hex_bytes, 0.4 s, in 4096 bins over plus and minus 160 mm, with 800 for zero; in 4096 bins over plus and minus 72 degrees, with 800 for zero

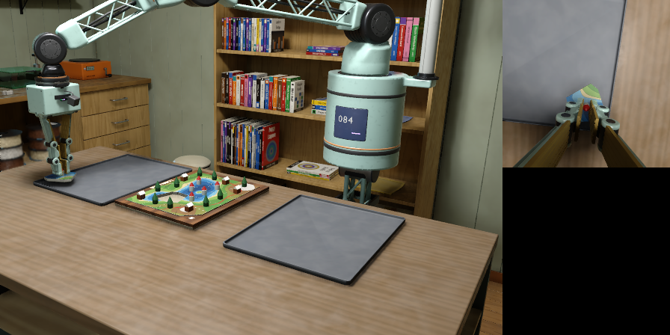R -551 442 1409, 0 100 0, -56 0 -83, 12. Camera 1298, 1 29 96, 100 -2 0

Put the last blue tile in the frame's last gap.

C417186697F87FA8A5FF4
